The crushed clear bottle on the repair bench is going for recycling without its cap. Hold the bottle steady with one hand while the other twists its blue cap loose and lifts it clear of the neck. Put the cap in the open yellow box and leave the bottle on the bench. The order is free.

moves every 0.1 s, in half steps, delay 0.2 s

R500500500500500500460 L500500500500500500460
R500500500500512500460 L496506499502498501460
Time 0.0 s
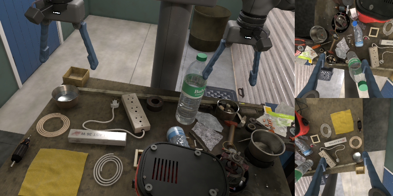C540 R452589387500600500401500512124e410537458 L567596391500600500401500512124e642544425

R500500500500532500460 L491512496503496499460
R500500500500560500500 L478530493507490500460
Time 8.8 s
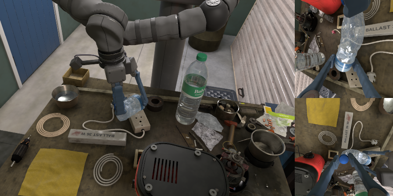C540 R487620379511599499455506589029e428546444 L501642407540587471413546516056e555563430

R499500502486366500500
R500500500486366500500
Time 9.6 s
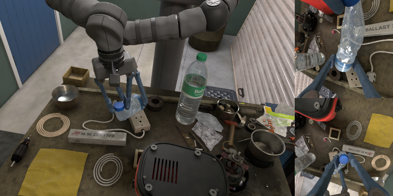C540 R487620379512599499415510448029e429555446 L501642407540587471413546516056e555563431

R499500502484366502500e508530506
R500498500484366502500 L500500500497498501500
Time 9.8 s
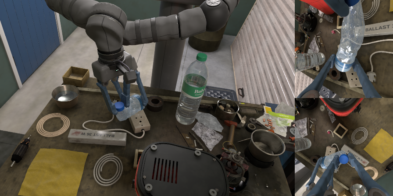C540 R487620379512599500443507418029e430557446 L501642407540587471413546517056e555563431

R500500500486366500500
R498500499486366500500
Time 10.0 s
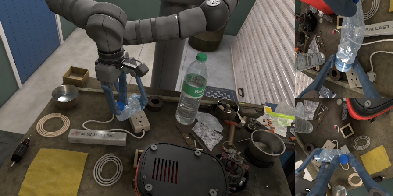C540 R487620379511599500480502402029e431560446 L501642407540587471413546516056e555563431

R497500501486368500500
R498500499484368502500
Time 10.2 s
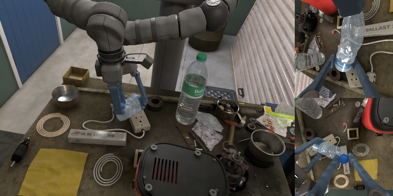C540 R487620379512599500531496405029e432562447 L501642407540587470413546516056e555563431

R500500500484366502500
R500500500484366502500
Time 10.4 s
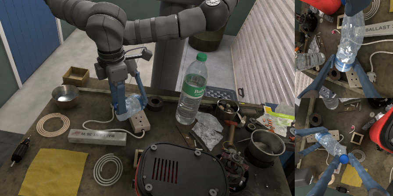C540 R487620379512599500558493419029e432564447 L501642407540587470413546516056e555563431

R498500499486366500500
R498500499486366500500
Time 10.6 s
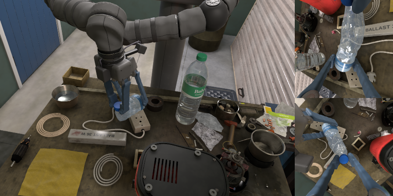C540 R487620379511599500590490458029e433566447 L501642407540587470413546516056e555563431

R498500499486366500500e514526504
R500498500484366502500e516528506
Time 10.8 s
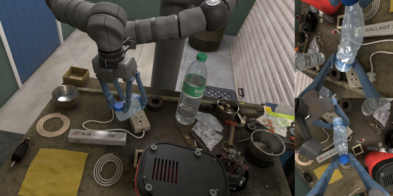C540 R487620379512599500599488498029e434568448 L501642407540587470413546516056e555563431

R500498500484370502500
R500498500487390501500
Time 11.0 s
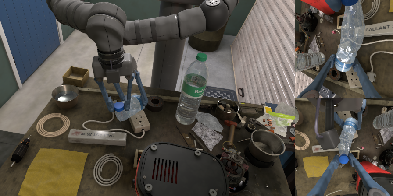C540 R487620379511599500592490539029e436570448 L501642407540587470413546516056e555563431

R498500499491416499513 L500500500500500500500
R498500499496450499500
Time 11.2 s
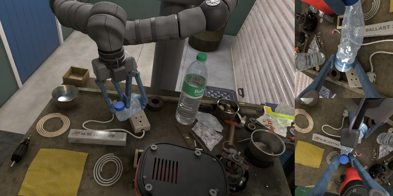C540 R487620379511599500571492569029e437572448 L501642407540587470413546516056e555563431

R500500500497476501500
hold
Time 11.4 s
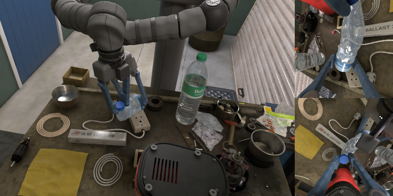C540 R487620379512599500557494582029e437573448 L501642407540586470413546516056e555563431

hold
hold
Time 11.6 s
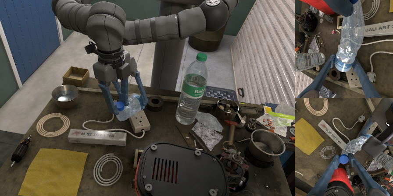C540 R487620379511599500554494584042e437573448 L501642407540587470413546516056e555563431

R500500500500504500500 L500500500
R500500500503524499500
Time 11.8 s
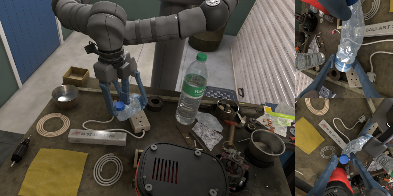C540 R487620379511599500554494584042e437573448 L501642407540587470413546516056e555563431

R500500500506548499500
R500500500510582499500
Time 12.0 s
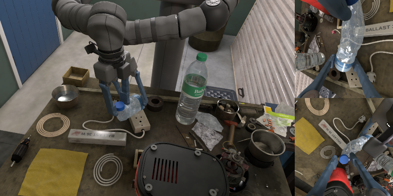C540 R487620379511599499555494583042e437573448 L501642407540587470413546516056e555563431

R500500500513610499500
R500500500514626500500
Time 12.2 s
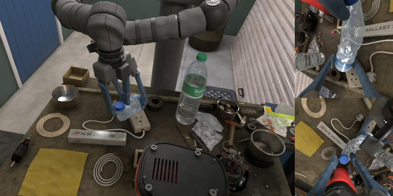C540 R487620379511599500568493572042e436572448 L501642407540587470413546516056e555563431

R500500500514632500500
R500498500514632500500
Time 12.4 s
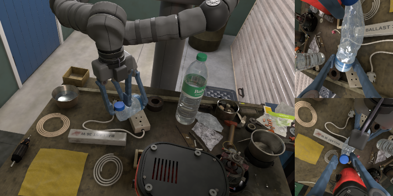C540 R487620379511599500589490544042e435570448 L501642407540587470413546516056e555563431

R500500500516634498500e491482496
R500500500516634498500e492482497
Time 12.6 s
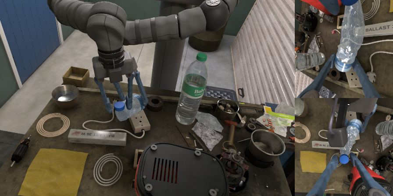C540 R487620379511599500599489505042e434567448 L501642407540587470413546516056e555563431

R500502500516634498500e492482497
R500500500514634500500e491478496
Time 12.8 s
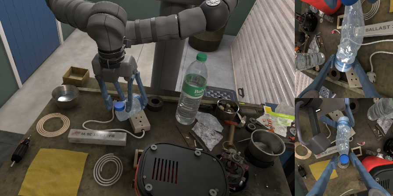C540 R487620379511599500593489464042e433566447 L501642407540587470413546516056e555563431

R500500500516632501500
R500500500517632499500
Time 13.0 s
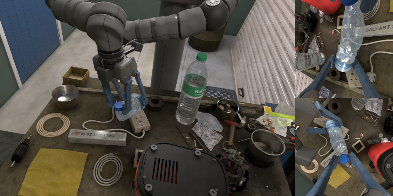C540 R487620379511599500571492430042e432564447 L501642407540587470413546516056e555563431

R500498500516634498500
R499500502514634500500
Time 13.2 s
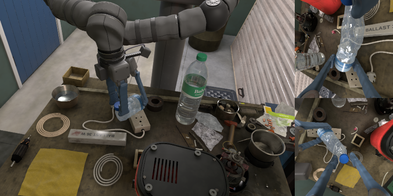C540 R487620379511599500527497404042e432562446 L501642407540587470413546516056e555563431

R500498500514634500500
R500500500516632498500
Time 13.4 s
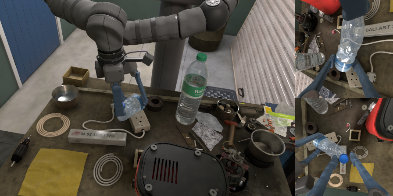C540 R487620379511599500496500400042e431559446 L501642407540587470413546516056e555563431

R500500500516632498500
R500500500517634499500
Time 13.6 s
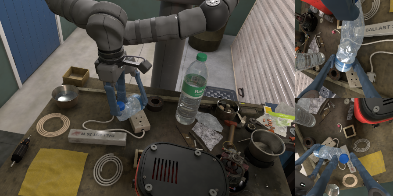C540 R487620379511599499457504410042e430557446 L501642407540587470413546516056e555563431

R500500500516634501500
R500500500514634500500
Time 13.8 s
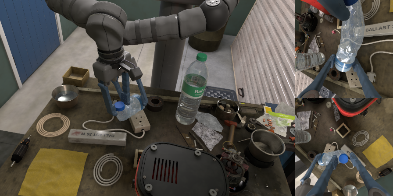C540 R487620379512599499425508434042e429555446 L501642407540587470413546516056e555563431

R500500500514632500500
R500498500516634498500
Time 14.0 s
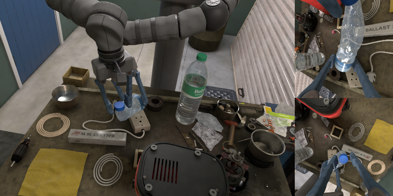C540 R487620379511599500405510471042e429552445 L501642407540587470413546516056e555563431

R500500500516634498500
R498500499514634500500
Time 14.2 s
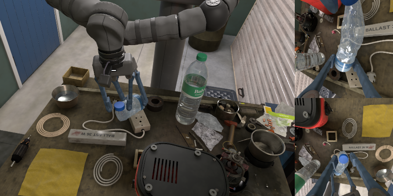C540 R487620379511599499401511511042e429550445 L501642407540587470413546516056e555563431

R500500500514632500500
R500498500516632498500
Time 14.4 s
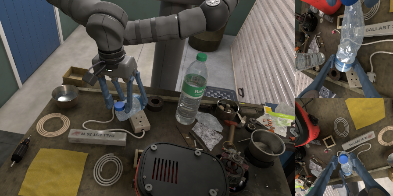C540 R487620379511599500414510550042e428548444 L501642407540587470413546516056e555563431

R499500502516630498500
R498500499513612499500
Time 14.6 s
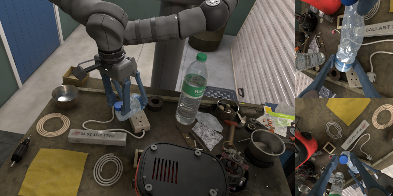C540 R487620379511599499441507581042e428545444 L501642407540587470413546516056e555563431

R500500500510586499500
R500500500504550501500
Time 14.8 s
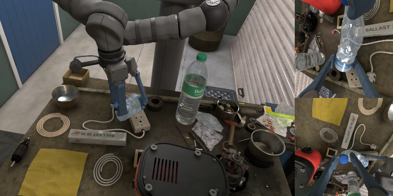C540 R487620379511599500477503597042e428543444 L501642407540587470413546516056e555563431

hold
R500500500500506500500
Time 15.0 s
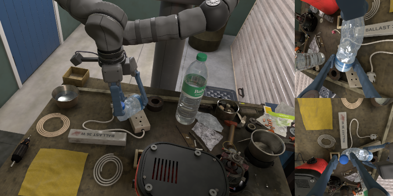C540 R487620379511599500501500600042e428542443 L501642407540587470413546516056e555563431

R500498500500502500477
hold
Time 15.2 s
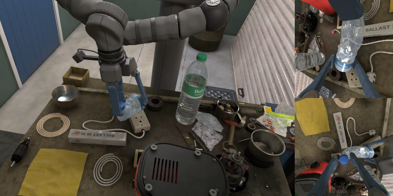C540 R487620379511599499507500600042e428541443 L501642407540587470413546516056e555563431

hold
hold
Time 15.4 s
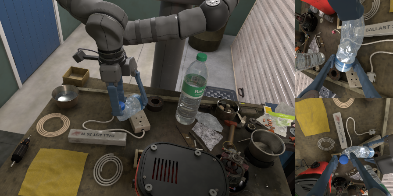C540 R487620379511599499507500600042e428541443 L501642407540587470413546516056e555563431

hold
hold
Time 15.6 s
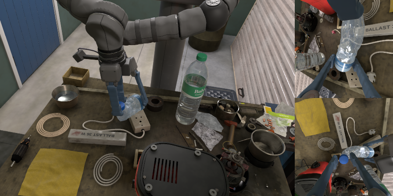C540 R487620379511599499507500600041e428541443 L501642407540587470413546516056e555563431

hold
hold
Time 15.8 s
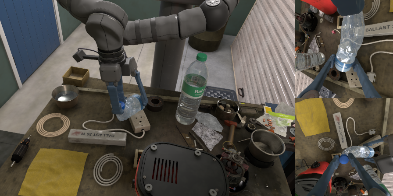C540 R487620379511599499507500600029e428541443 L501642407540587470413546516056e555563431

hold
hold
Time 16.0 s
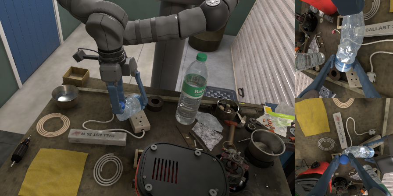C540 R487620379511599499507500600029e428541443 L501642407540587470413546516056e555563431

R500502500498476499500
R500500500496450499500
R500500500492416502500
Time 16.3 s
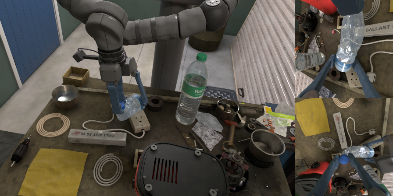C540 R487620379511599499504500600029e428542443 L501642407540587470413546516056e555563431

R500500500487390501500
R500500500486374500500
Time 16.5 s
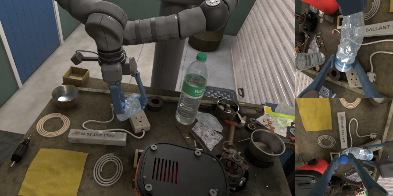C540 R487620379511599499481503598029e428543444 L501642407540587470413546516056e555563431

R500500500486368500500
R499500502486366500500
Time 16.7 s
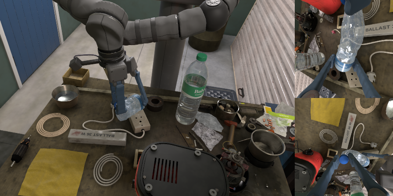C540 R487619379511599499438508578029e428545444 L501642407540587470413546516056e555563431

R500500500486366500500
R499500502487366501500e507534504
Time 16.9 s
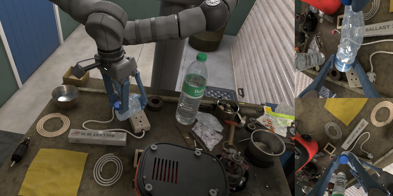C540 R487619379511599499417510555029e428548445 L501642407540587470413546516056e555563431

R500502500486368503500e507534504
R500502500484368502500
